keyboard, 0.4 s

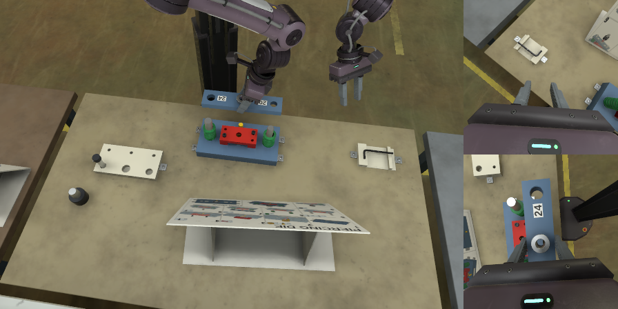R 28 750 576, -34 94 4, 14 0 99, 54. L 354 749 583, 22 86 -46, -90 0 -43, 40. Base. Camera 902, 0 89 47, 100 1 0

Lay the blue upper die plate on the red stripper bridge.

R> a7 f4 s44 x10
